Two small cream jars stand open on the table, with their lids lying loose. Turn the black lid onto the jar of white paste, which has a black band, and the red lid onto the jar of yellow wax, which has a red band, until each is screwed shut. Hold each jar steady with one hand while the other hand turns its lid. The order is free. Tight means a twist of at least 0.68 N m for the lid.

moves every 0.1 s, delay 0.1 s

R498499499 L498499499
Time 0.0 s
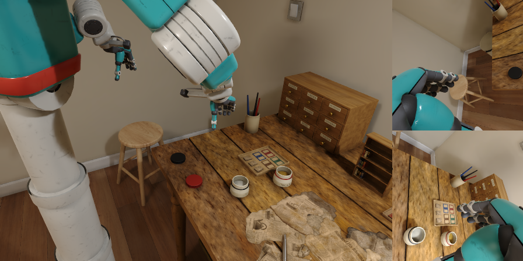C532 R512585398500600500533500594064t510492581i514569582m503570583r492570580l481569568e497522336 L453561418500600500467500406064t510508581i514431582m503430583r492430580l481431568e396539388

Re495505499
Re486512497
Re478518498
Re474520501
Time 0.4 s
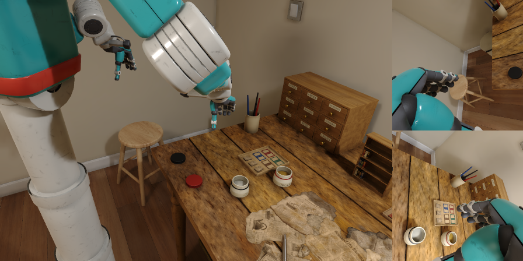C532 R512585398500600500533500594064t510492581i514569582m503570583r492570580l481569568e494524336 L453561418500600500467500406064t510508581i514431582m503430583r492430580l481431568e396539388

Re472520504
R499499500e470520509
Re468520514 L499500500
Re468518518
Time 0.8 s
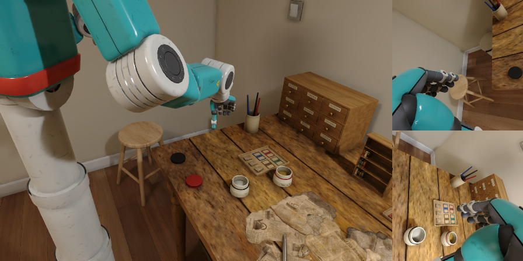C532 R512585398500600500533500594064t510492581i514569582m503570583r492570580l481569568e482533337 L453561418500600500467500406064t510508581i514431582m503430583r492430580l481431568e396539388

Re470515522
R499499499e471511527
R499499499500500499500e474508531
Re481505525
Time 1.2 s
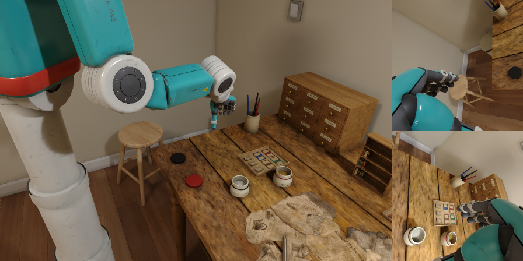C532 R512584398500600500533500594064t510492581i514569582m503570583r492570580l481569568e469539346 L453561418500600500467500406064t510508581i514431582m503430583r492430580l481431568e396539388

R498500499
hold
R499499499500500500500
hold
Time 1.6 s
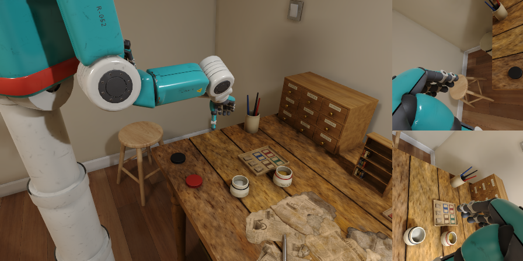C532 R511585398500600500533500594064t510492581i514569582m503570583r492570580l481569568e464540352 L453561418500600500467500406064t510508581i514431582m503430583r492430580l481431568e397539388

hold
R499499500e510498488
Re521495475
Re527491471
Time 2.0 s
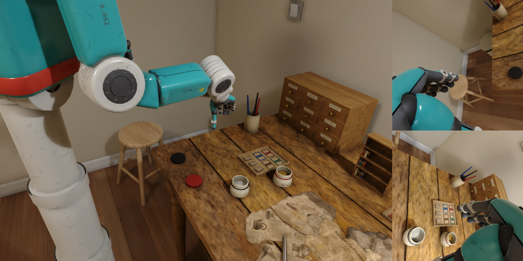C532 R512585398500600500533500594064t510492581i514569582m503570583r492570580l481569568e465540350 L453561418500600500467500406064t510508581i514431582m503430583r492430580l481431568e397539388

Re530487474
Re532485479
Re533483484
Re533481488
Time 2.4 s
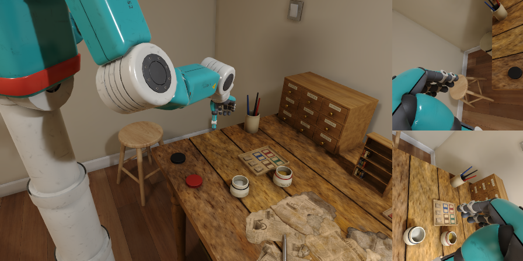C532 R512585398500600500533500594064t510492581i514569582m503570583r492570580l481569568e478535339 L453561418500600500467500406064t510508581i514431582m503430583r492430580l481431568e397539388

Re531479493
Re529479498
Re527480501
Re525481504
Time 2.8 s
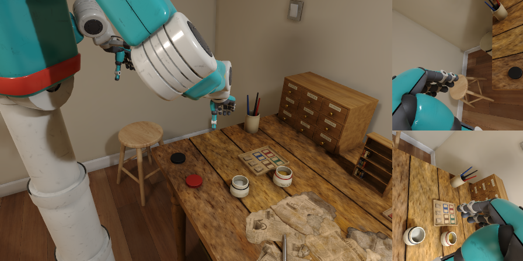C532 R512585398500600500533500595064t510492581i514569582m503570583r492570580l481569568e491527335 L453561418500600500467500406064t510508581i514431582m503430583r492430580l481431568e396539388

R498498500e521482506 L499498500
R499489503504505502500e512487501 L504491506e507496512
R501478507509511503500 L510483515e514492523
R502469511514517505500 L517474524e521486533
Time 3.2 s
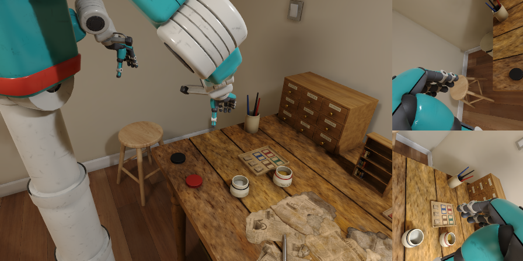C532 R512582399499600504537497593064t510492581i514569582m503570583r492570580l481569568e499520336 L455559420500600500467500406064t510508581i514431582m503430583r492430580l481431568e397539390

R504463513519523507500 L522467531e526477541
R505462512522526508500 L524462535e527468546
R506464509522527508500 L525461536e526460545
R507466505522526508500 L525461535e524453539
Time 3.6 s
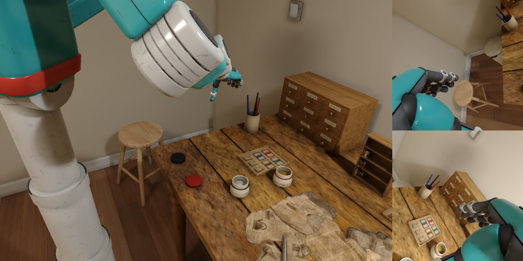C532 R514566406495594533567479571064t510492581i514569582m503570583r492570580l481569568e492523331 L465545434499600500467499406064t510508581i514431582m503430583r492430580l481431568e407530407

R508467502522526508500 L524462534e523449531
R509467499522527508500 L520467529e520453521
R509468496522527508500 L514474522e516462512
R509468492522526508500e470515515 L507484512e510477505
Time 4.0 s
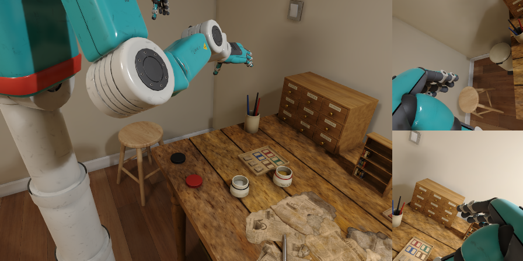C532 R519552407503578562591472530064t510492581i514569582m503570583r492570580l481569568e477532331 L476530448499600499467499406064t510508581i514431582m503430583r492430580l481431568e417510420

R509468489521526508500e479510513
R511465487521526508500e489506511 L498499500
R511463486520525507500e498504510
R510465489515518505500e509501508
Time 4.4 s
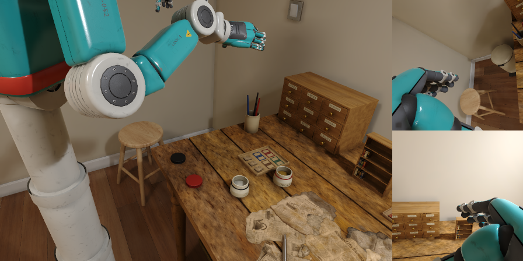C532 R524537403523557579597481485064t510492581i514569582m503570583r492570580l481569568e467537336 L477528450500600500467500406064t510508581i514431582m503430583r492430580l481431568e419504422

R507470494509510503500e515500507
R503482498e511500506
R500493499
hold
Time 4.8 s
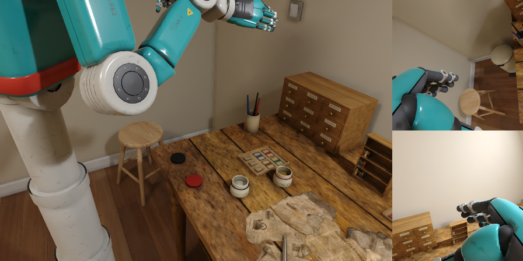C532 R528527401532549581595488470064t510492581i514569582m503570583r492570580l481569568e471537338 L477528450500600500467500406064t510508581i514431582m503430583r492430580l481431568e419504421

hold
hold
hold
R498499499 L498499498
R497499499 L497498498
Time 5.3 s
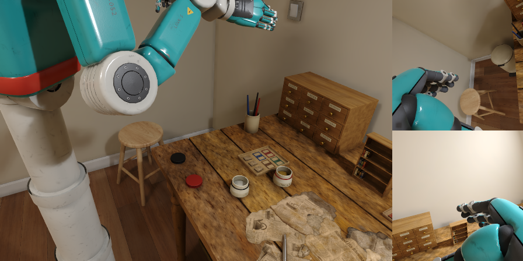C532 R528527401532549581595487470064t510492581i514569582m503570583r492570580l481569568e471537338 L477528450500600500467500406064t510508581i514431582m503430583r492430580l481431568e419504422

hold
hold
hold
hold
R499502499e499504504 L498502499
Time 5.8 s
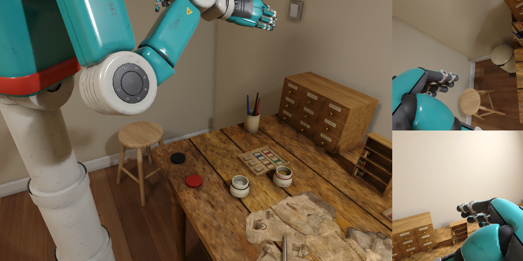C532 R527526401532549581595487470064t510492581i514569582m503570583r492570580l481569568e471537338 L477528450500600500467500406064t510508581i514431582m503430583r492430580l481431568e419504422

R499505499e496509507 L498505499e502508498
R498508499e494513509 L497508499e502512497
R498511499e495516509 L497511499e502515498
R498514499e496519508 L498515499e502517498
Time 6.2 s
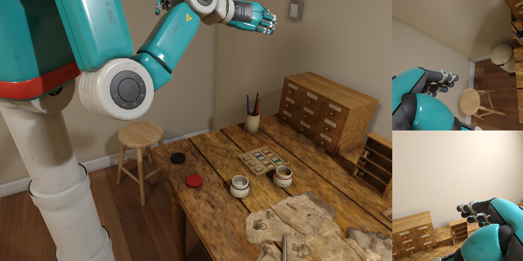C532 R527529401532549581595487470064t510492581i514569582m503570583r492570580l481569568e469540340 L477530450500600500467500406064t510508581i514431582m503430583r492430580l481431568e419507421

R498517499e496521508 L499518498e503520498
R498520499e495522507 L498520498e502522498
R499523499e494522507 L498523499e501524498
R498525499e494522506 L498524499e502524497
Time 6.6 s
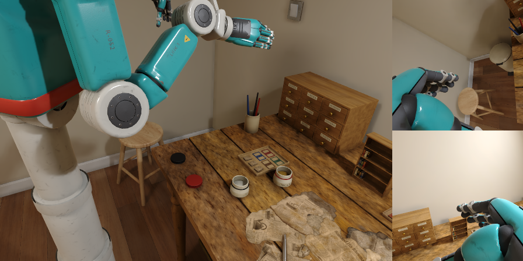C532 R527537401532549581595487470064t510492581i514569582m503570583r492570580l481569568e466549343 L477538450500600500467500406064t510508581i514431582m503430583r492430580l481431568e419516420

R498523499e495522506 L498523499e502523498
R498520499e498522506 L498520499e501521499
R499519499e500522505 L498519499e502521500
R499520499e499522505 L498520499e502522499
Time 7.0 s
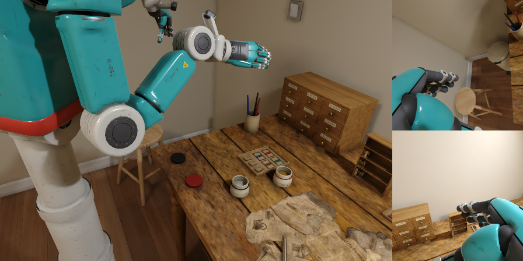C532 R527547401532549581595487470064t510492581i514569582m503570583r492570580l481569568e464558345 L477548450500600500467500406064t510508581i514431582m503430583r492430580l481431568e420526420

R498521499e498522505 L498521499e501522499
R498521499e498522505 L498521498e501522499
R498519499e500522505 L498519499e502521499
R498519499e500522504 L498519499e502521499
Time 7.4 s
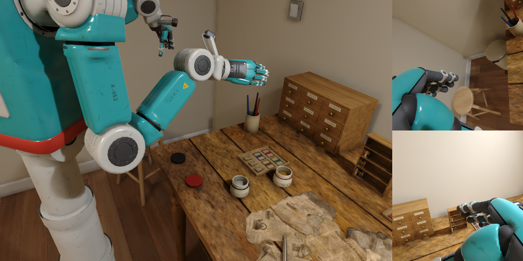C532 R527556401532549581595487470064t510492581i514569582m503570583r492570580l481569568e463568346 L477558450500600500467500406064t510508581i514431582m503430583r492430580l481431568e420536419

R499519499e500522504 L498519499e501521500
R499521499e499522505 L498520499e501521500
R499520499e499522504 L498520499e502521500
R498521499e499521504 L498521499e502522499
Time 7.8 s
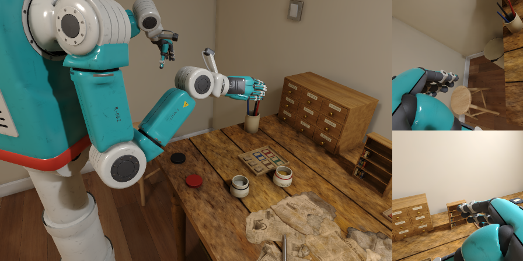C532 R527565401532549581595487470064t510492581i514569582m503570583r492570580l481569568e462577348 L477567450500600500467500406064t510508581i514431582m503430583r492430580l481431568e420546419

R498520499e499521504 L498521499e502522499
R498519499e500521504 L498520498e502521500
R499519499e500521504 L498519499e502521500
R499519499e500521505 L498519499e502521500
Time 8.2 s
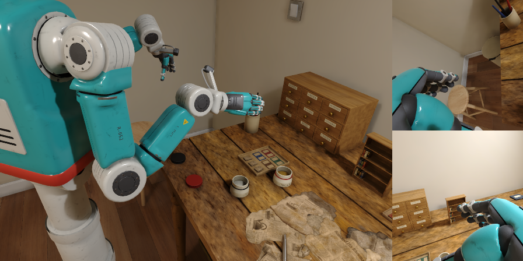C532 R527574401532549581595487470064t510492581i514569582m503570583r492570580l481569568e461586348 L476576450500600500467500406064t510508581i514431582m503430583r492430580l481431568e421556419

R499521499e499521504 L499521499e501522500
R498521499e499521504 L499521499e501521500
R498519499e500521504 L498519499e501521500
R499518500e501521504 L498518499e501521500
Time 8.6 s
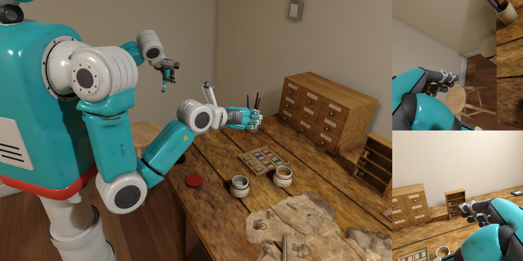C532 R527584401532549581595487470064t510492581i514569582m503570583r492570580l481569568e460595350 L477585450500600500467500406064t510508581i514431582m503430583r492430580l481431568e421566419

R499520500e500521504 L498521499e501522500
R498520499e499521504 L498520499e501522500
R498520499e499521504 L498520499e502522500
R499519499e500521504 L498519499e502521500
